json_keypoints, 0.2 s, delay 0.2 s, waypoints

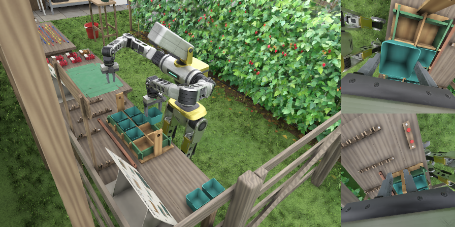R 361 -347 243, 0 0 -100, -98 20 0, 28. L 303 56 200, -1 1 -100, 100 -5 -1, 84. Base. Camera 993 1016 1105, -52 -60 -61, -78 63 4
{"right": {"points": [360.4, -347.4, 362.9, 383.8, -352.1, 242.9, 337.2, -342.4, 242.9]}, "left": {"points": [303.6, 55.5, 320.2, 354.9, 53.9, 199.8, 250.5, 58.7, 200.6]}, "base": [0.0, 0.0, 0.000]}

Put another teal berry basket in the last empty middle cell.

{"right": {"points": [359.9, -347.1, 362.7, 383.1, -352.3, 242.7, 336.5, -342.3, 242.7]}, "left": {"points": [323.2, 32.8, 262.6, 374.1, 30.1, 142.4, 271.3, 34.8, 142.8]}, "base": [0.4, 0.1, 0.000]}
